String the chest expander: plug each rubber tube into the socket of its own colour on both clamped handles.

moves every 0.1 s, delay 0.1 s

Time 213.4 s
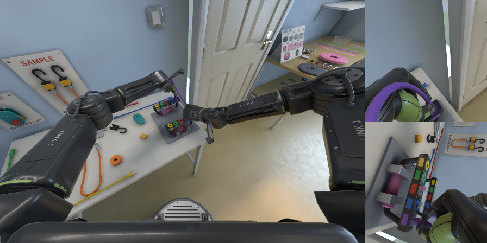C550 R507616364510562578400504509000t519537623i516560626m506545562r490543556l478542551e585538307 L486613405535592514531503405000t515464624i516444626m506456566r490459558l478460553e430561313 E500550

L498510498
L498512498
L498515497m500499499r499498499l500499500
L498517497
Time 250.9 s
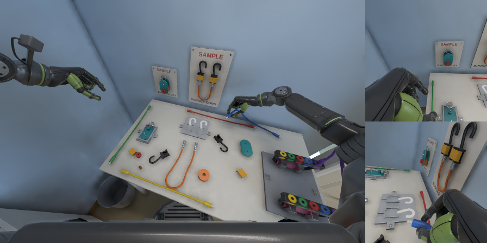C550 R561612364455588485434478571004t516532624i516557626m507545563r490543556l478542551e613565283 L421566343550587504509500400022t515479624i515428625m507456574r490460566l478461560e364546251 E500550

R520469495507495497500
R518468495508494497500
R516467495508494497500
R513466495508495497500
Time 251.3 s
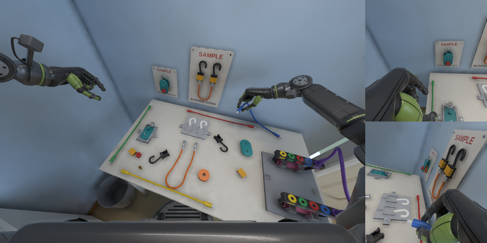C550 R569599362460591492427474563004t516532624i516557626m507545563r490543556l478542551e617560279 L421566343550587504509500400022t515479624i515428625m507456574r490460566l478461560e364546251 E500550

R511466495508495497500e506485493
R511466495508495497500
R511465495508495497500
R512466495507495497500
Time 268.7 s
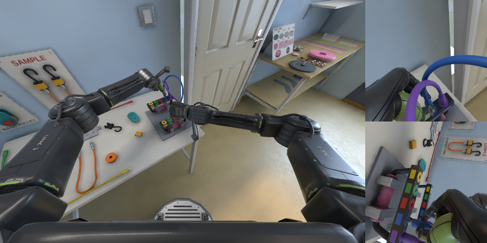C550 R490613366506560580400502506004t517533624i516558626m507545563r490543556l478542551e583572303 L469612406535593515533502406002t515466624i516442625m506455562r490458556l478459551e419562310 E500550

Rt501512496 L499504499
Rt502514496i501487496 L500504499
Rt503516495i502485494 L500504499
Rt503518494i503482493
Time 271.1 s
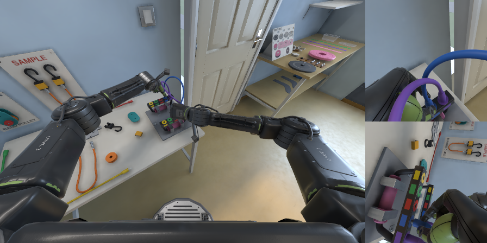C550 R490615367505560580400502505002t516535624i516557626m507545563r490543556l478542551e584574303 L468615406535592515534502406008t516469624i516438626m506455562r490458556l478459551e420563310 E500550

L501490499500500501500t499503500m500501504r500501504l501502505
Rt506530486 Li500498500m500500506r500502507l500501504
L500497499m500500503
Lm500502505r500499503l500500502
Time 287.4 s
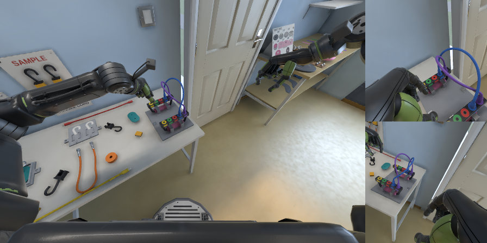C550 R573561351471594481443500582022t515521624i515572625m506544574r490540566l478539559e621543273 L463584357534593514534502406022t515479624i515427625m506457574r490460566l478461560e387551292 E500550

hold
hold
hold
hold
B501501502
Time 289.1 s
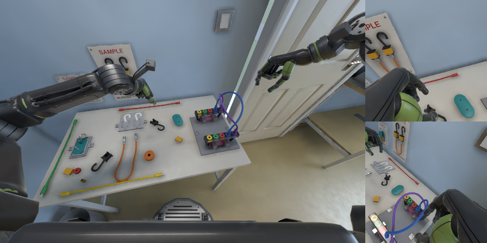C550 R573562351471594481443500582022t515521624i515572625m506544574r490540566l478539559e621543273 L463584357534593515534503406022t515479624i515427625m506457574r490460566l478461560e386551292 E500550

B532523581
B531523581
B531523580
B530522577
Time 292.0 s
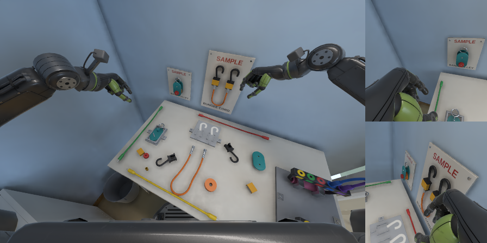C550 R561575358459591493469493595022t515521624i515572625m506544574r490540566l478539559e623548271 L440574350544589509519501402022t515479624i515427625m506457574r490460566l478461560e370549268 E500550

R476526513502518506500 L454480485500508496500
R476526512502518506500 L472487490501505498500
R476526513502517505500 L491495495
R477526514502517505500e489510517 L500499499500501500500
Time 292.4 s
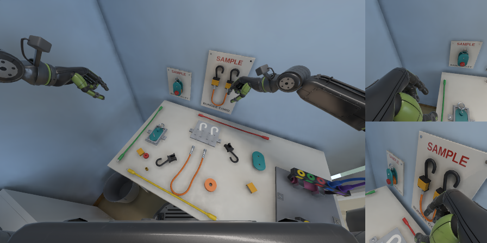C550 R549588365451587508497489599022t515521624i515572625m506544574r490540566l478539559e620552276 L422566344550587505509501400022t515479624i515427625m506457574r490460566l478461560e365547253 E500550

R478526513502517506500
R477525513503518506500
R477525513503518505500
R476525513503518505500
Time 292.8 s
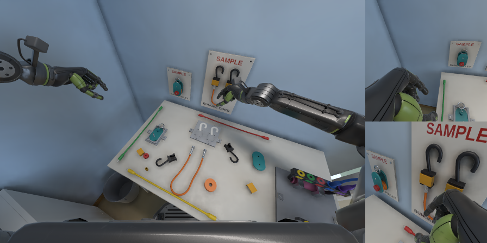C550 R539598371448583521519488597022t515521624i515572625m506544574r490540566l478539559e615558282 L422567344550587504508500400022t515479624i515427625m506457574r490460566l478461560e365547253 E500550

R477527514503518506500
R480530514502516506500
R484534514502514505500
R489534513502511503500e475525510
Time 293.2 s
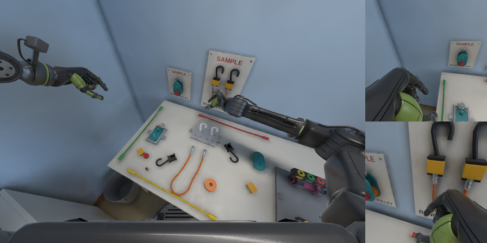C550 R529612378448577537546488588022t515521624i515572625m506544574r490540566l478539559e602575291 L422567344550587504508500400022t515479624i515427625m506457574r490460566l478461560e365547253 E500550

R495533511501508502500e480519507
R501532510
R505531508
R507529507
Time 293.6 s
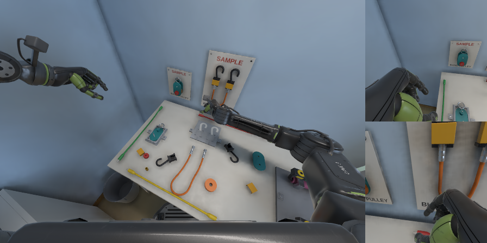C550 R526627384450575543554489583022t515521624i515572625m506544574r490540566l478539559e595582292 L422566344550587504508500400022t515479624i515427625m506457574r490460566l478461560e365547252 E500550

R507527507
R505516504
hold
hold
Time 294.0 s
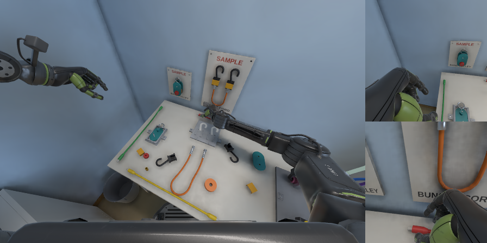C550 R528636386450575543554489583022t515521624i515572625m506544574r490540566l478539559e593586292 L422566344550587504508500400022t515479624i515427625m506457574r490460566l478461560e365547252 E500550

hold
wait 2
R501499500 L502499499
R502499500 L503499499
hold
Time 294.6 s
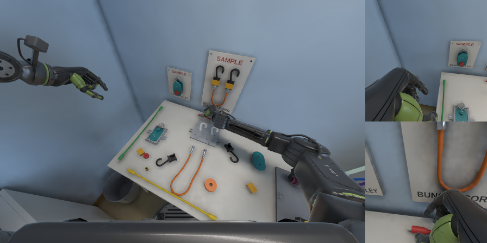C550 R529636386450575543554489583022t515521624i515572625m506544574r490540566l478539559e593586292 L422567344550587504508500400022t515479624i515427625m506457574r490460566l478461560e365547253 E500550

hold
hold
R499503500t500505500i500496500
R498507502500499500500e495500504
R497508503500498500500i500496500
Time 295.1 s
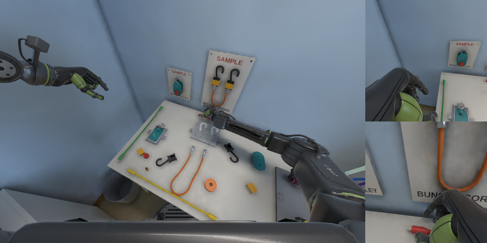C550 R528638387450575542554489583017t515525624i515570625m506544574r490540566l478539559e592586292 L422567344550587504508500400022t515479624i515427625m506457574r490460566l478461560e365547253 E500550

R498507503500498500500t500504499i500496499
R498508502t501514496i502486496m500500498r500501498l501500499
R499508501501499500500t500505499i500495499m500500499r500501500l501500500
R500507500t501514496i502486496m500500498r500500498l500500498
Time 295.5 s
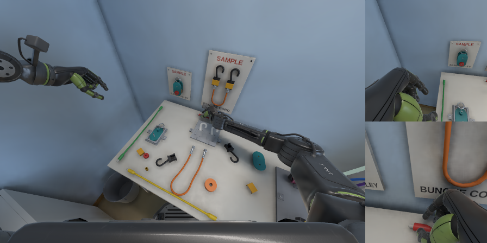C550 R527641388449575541552489585002t516535622i517560623m506544573r490541565l479539559e590587293 L422566344550587504508500400022t515479624i515427625m506457574r490460566l478461560e365547253 E500550

R502507499500500500500t500499501i500501501m500500501r500500501l500500501
R501506499t499491503i498508503
R501507498t499487503i498512503r500500502
R501506498t499491502i498509502 L501499499
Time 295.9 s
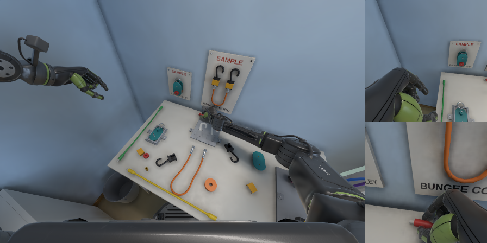C550 R527644389449575542552489585007t516532624i516564625m506544574r490540565l479539559e589588293 L422566344550587505508500400022t515479624i515427625m506457574r490460566l478461560e365547253 E500550

Ri499503500
Rt497493501i500499500
R499503499t496492501
Rt495491502
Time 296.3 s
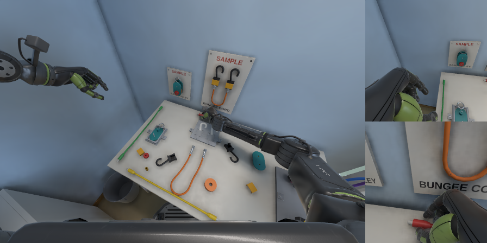C550 R527644389449575542552489585010t518530623i515567626m506544574r490540566l479539560e589589293 L422566344550587504508500400022t515479624i515427625m506457574r490460566l478461560e365547253 E500550

Rt496496502i500495500
R499502498t497500501i500494500
R498501497t498502501i501494500
R499501498500501499500t498503500i501493500
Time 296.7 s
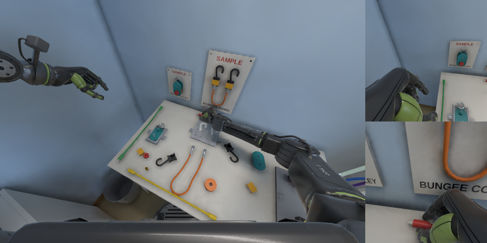C550 R527644389449575541552489585007t517532624i515563626m506544574r490540566l479539560e589589293 L422566344550587504508500400022t515479624i515427625m506457574r490460566l478461560e365547253 E500550

Rt499503500i501493500
Rt499506498i501492497r500500499l500500499
Rt500515494i503484493m500500497r500500497l500500497
Rt501524490i504476488
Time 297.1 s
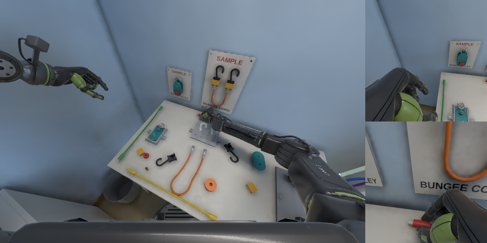C550 R527644388449575542553488584003t517534624i516559625m506544573r490540565l479539558e589589293 L422566344550587504508500400022t515479624i515427625m506457574r490460566l478461560e365547253 E500550

Rt501524490m500500497r500500497l501500497
Rm500500497r500500497l501501498
Rm500500497r500500497l501501498
Rt502523491m500500497r500500497l500500498
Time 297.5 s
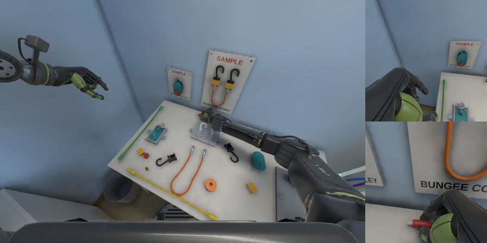C550 R527644388449575542553488584001t517535624i520558625m507544569r490540562l479540555e589589293 L422566344550587504508500400022t515479624i515427625m506457574r490460566l478461560e365547253 E500550

Rt502522492m500500497l500500498
Rt501511497i500489496m500500499r500500499l500500499
R501500499t500499500i500501500m500500502r500500502l500500501
R501500499499498500500t500498500i500502500r500500502
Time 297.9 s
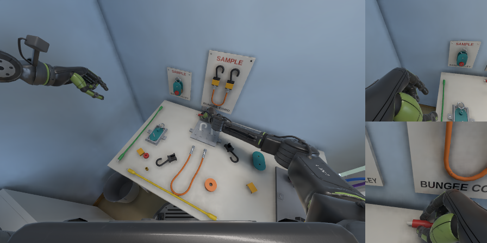C550 R527644388450575542553488584002t517534624i520559625m507544567r490540559l479540554e588589293 L422566344550587504508500400022t515479624i515427625m506457574r490460566l478461560e365547253 E500550

R500499499498495500500t499496500i500504500
R501499500497493501500t499496500
R502499500497493501500t499496500
R502499499498495501500
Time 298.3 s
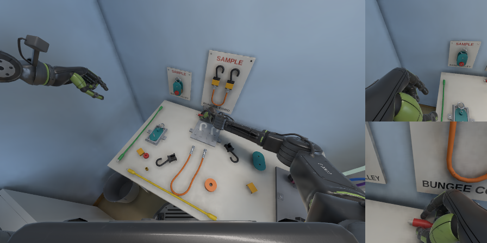C550 R527644388446576535546492588007t518532624i520563626m506544569r490540561l479540555e590587293 L422566344550587504508500400022t515479624i515427625m506457574r490460566l478461560e365547253 E500550

R501499499t499497500
hold
Rt499498500
hold
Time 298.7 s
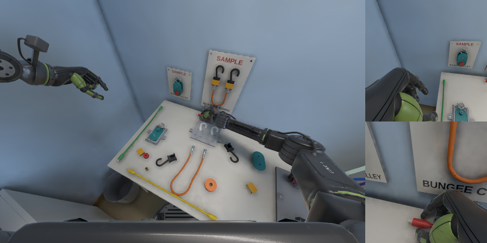C550 R527644388445576533543493590009t517530623i520563626m506544569r490540561l479540555e590585294 L422566344550587504508500400022t515479624i515427625m506457574r490460566l478461560e365547253 E500550

Rt498498501i499500500m500500503r500500502l500500502
R500500499500498500500t498501501i496497500m500499505r500500505l500499505
R500500500500495500500t498502501i496497500
R501501500500496500500t498503501i497495500
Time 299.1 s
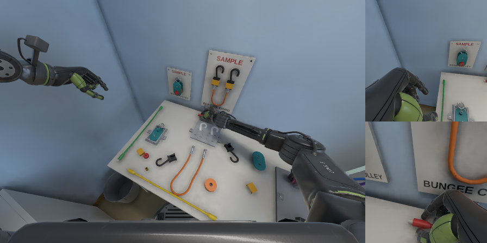C550 R527644388443576531540493591007t517530624i516561626m507543573r490540565l478539559e591584294 L422566344550587505508500400022t515479624i515427625m506457574r490460566l478461560e365547253 E500550

Rt498504501i499494500
Rt498505500i500494500
Rt498506498i501493498
Rt500516494i503484493m500500498r500500498l501500498
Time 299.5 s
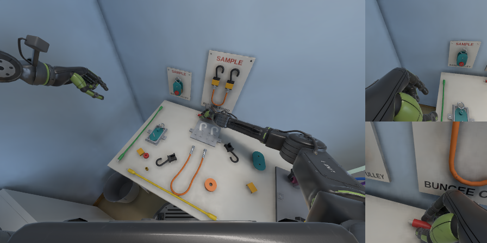C550 R527644388443576530539493592004t517532625i516558627m507543574r490540566l478539560e591584295 L422566344550587504508500400022t515479624i515427625m506457574r490460566l478461560e365547253 E500550

Rt501524490i505476489m500500497r500500497
Rt501526489i505475488m500500497l501500497
Rt501526490m500500497r500500497
Rm500500497r500500497l501500497
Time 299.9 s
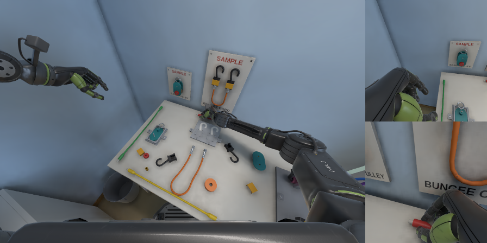C550 R527644388443576530539493592002t517533624i516557626m507543571r491540563l479539557e591584295 L422566344550587504508500400022t515479624i515427625m506457574r490460566l478461560e365547253 E500550

R501498498m500500497r500500497
R500494497
R499486496t500522492i504478491m500500497r499500497l500500498e505490502 L501498499
R499479495t500514496i503486495m500500497l500500498
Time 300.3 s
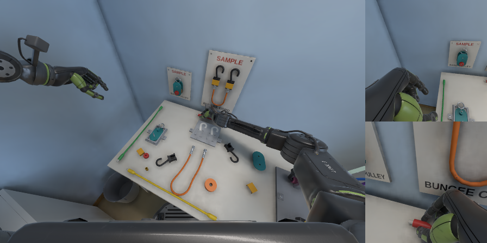C550 R526642387443577530539493592002t517533624i516557626m507543567r491540560l480539554e592582294 L422566344550587504508500400022t515479624i515427625m506457574r490460566l478461560e365547253 E500550

R502473493t500512497i502488496m500500497r500501497l500500498
R505470488500499500500m500500497l500501498
R510467486m500501498
R513468484t502513496r499501499
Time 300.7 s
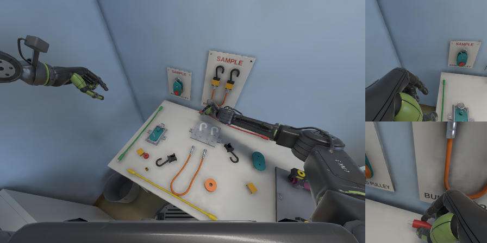C550 R528630383443577530539493592003t516533625i516558626m507544564r491540557l479540552e599576292 L422567344550587504508500400022t515479624i515427625m506457574r490460566l478461560e365547253 E500550

R515469484t502515495i502485495m500501499r499502499l500501500e522480490
R516470483t502513496i502488496e521478490
R515470483t502514495i503486495l500501499
R515470483t501512496i502488495r500501499
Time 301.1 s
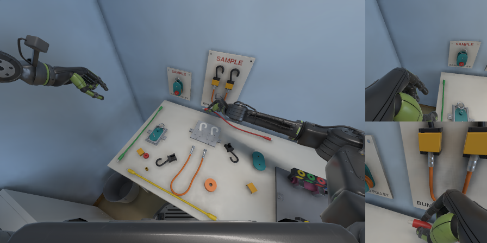C550 R534617376443577530539493592003t516533625i516558626m507545563r490542556l478541551e609568287 L422566344550587504508500400022t515479624i515427625m506457574r490460566l478461560e365547253 E500550

R515468484503497497500
R514468484506492493500
R513467485508488490500t502513496i502488496
R512467486509487490500
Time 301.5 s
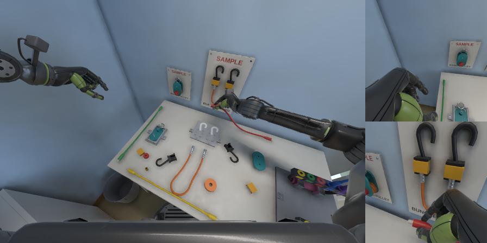C550 R540605371446579531531485594004t516533625i516558625m507545563r490543555l478541550e615562282 L422566344550587504508500400022t515479624i515427625m506457574r490460566l478461560e365547253 E500550

R511466488509487490500
R510466489509487490500e512479484
R510464489509487489500e511478484
R510464489509488489500e510479484
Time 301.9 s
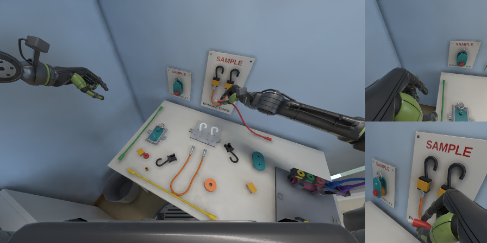C550 R545590366454583533506466594004t517533625i516558626m507545563r490543555l478541550e622552273 L422567344550587504508500400022t515479624i515427625m506457574r490460566l478461560e365547253 E500550

R509466489509488490500
R509464490509487490500
R508464489509487489500
R505464489509488489500
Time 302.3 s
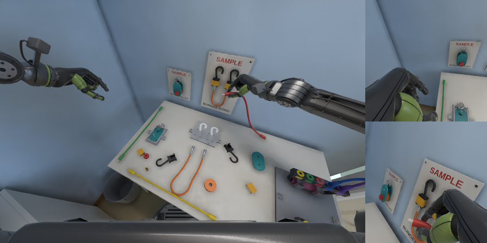C550 R549575361461584537483454587004t517533625i516558626m507545563r490543555l478541550e625545266 L422567344550587504508500400022t515479624i515427625m506457574r490460566l478461560e365547253 E500550

R501464490509487490500
R497465490509487490500
R496473492507491492500
R498487496503496496500
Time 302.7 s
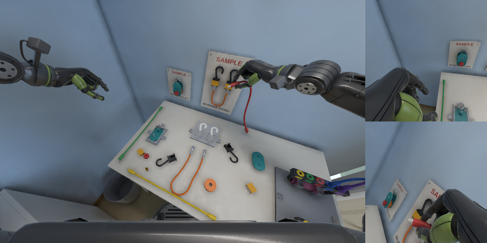C550 R549562358466585541464448578004t517533625i516558626m507545563r490543555l478541550e626542263 L422567344550587504508500400022t515479624i515427625m506457574r490460566l478461560e365547253 E500550

hold
hold
hold
hold
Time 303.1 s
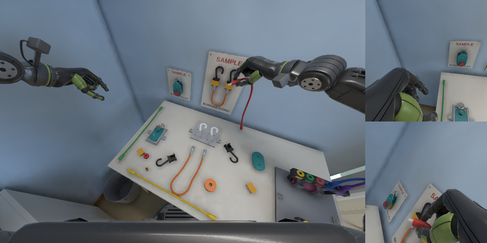C550 R549561358467585541462448576004t517533625i516558626m507545563r490543555l478541550e626541263 L422567344550587504508500400022t515479624i515427625m506457574r490460566l478461560e365547253 E500550

R500499498
hold
L500498498
hold
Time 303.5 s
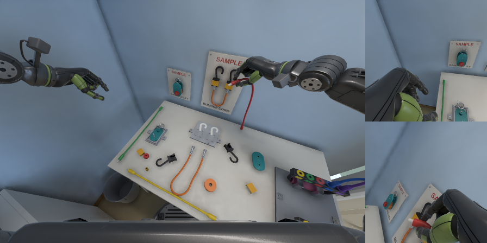C550 R549561358467585541462448576004t517533625i516558626m507545563r490543555l478541550e626541263 L422567344550587504508500400022t515479624i515427625m506457574r490460566l478461560e365547253 E500550

hold
R500497499501499499500 L500499499
R496484495504494495500
R491471492508490491500e498489501
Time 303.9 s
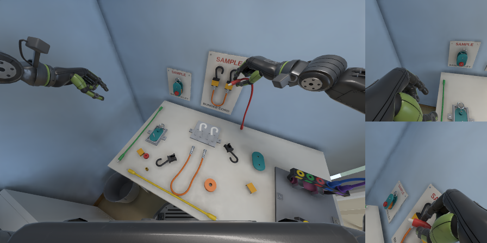C550 R548558357468585542458447574004t517533625i516558626m507545563r490543555l478541550e626541263 L422567344550587504508500400022t515479624i515427625m506457574r490460566l478461560e364547253 E500550

R487465489509488490500e497485502
R482466487509488490500e496489506
R473472485509487489500e495489510 L500498499500500500500
R465482482509487489500e492487513
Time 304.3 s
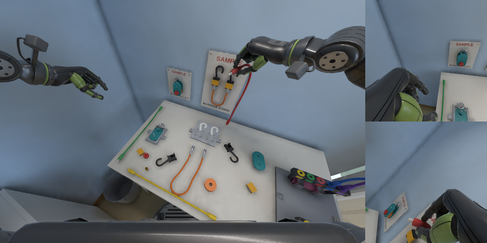C550 R541544353473583549438446557004t518533625i516558626m507545563r490543555l478541550e624534265 L422566344550587504508500400022t515479624i515427625m506457574r490460566l478461560e365547253 E500550

R460489481509488490500
R457494480509488490500
R455495479510487489500
R455497480510487489500
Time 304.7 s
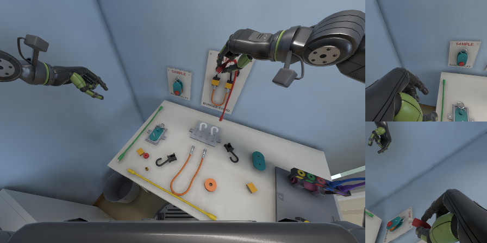C550 R525541346476580554423450539004t518533625i516558626m507545563r490543555l478541550e621530270 L422566344550587504508500400022t515479624i515427625m506457574r490460566l478461560e365547253 E500550

R455497480509488490500e480482523
R455497480509488490500e477480523
R456496479510488490500e474480523
R456496479510487490500e472480523
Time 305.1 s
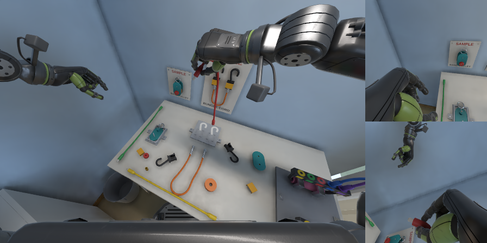C550 R506540337478576561410460517004t518533625i516558626m507545563r490543555l478541550e613522280 L422566344550587504508500400022t515479624i515427625m506457574r490460566l478461560e365547253 E500550

R456496480509487490500e468479522
R457497480509488490500e464478520
R457497480509488490500
R457496480510487490500
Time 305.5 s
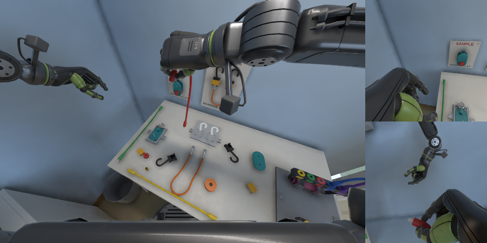C550 R484539328477570568403475493004t518533625i516558626m507545563r490543555l478541550e595511292 L422566344550587504508500400022t515479624i515427625m506457574r490460566l478461560e365547253 E500550

R457497480509487490500
R458496480509488490500
R464497482508490491500
R470497485507491493500e467484502
